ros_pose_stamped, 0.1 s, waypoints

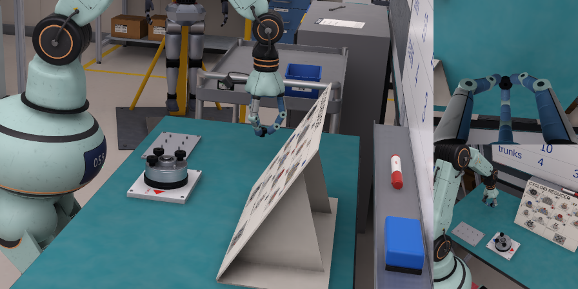R 458 63 89, 1 1 -100, 36 93 2, 19, tips 0 -17 146, 15 8 146, -15 8 146. Base. Camera 662 -1606 656, -17 92 -34, 98 20 5
pose: {position: {x: 0.4581, y: 0.0631, z: 0.0886}, orientation: {x: 0.182, y: 0.983, z: 0.009, w: 0.005}}
gripper: {position: 0.0185}
thumb: {thumb_x: 0.0000, thumb_y: -0.0175, thumb_z: 0.1462}
index: {index_x: 0.0149, index_y: 0.0084, index_z: 0.1458}
middle: {middle_x: -0.0151, middle_y: 0.0083, middle_z: 0.1461}
base: {forward: 0.0000, left: 0.0000, turn_left: 0.000}

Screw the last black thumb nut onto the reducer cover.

pose: {position: {x: 0.3900, y: -0.0420, z: 0.1047}, orientation: {x: -0.016, y: 1.000, z: 0.001, w: 0.002}}
gripper: {position: 0.0046}
thumb: {thumb_x: 0.0000, thumb_y: -0.0039, thumb_z: 0.1395}
index: {index_x: -0.0004, index_y: -0.0010, index_z: 0.1366}
middle: {middle_x: 0.0019, middle_y: -0.0010, middle_z: 0.1363}
base: {forward: 0.0003, left: 0.0003, turn_left: 0.000}
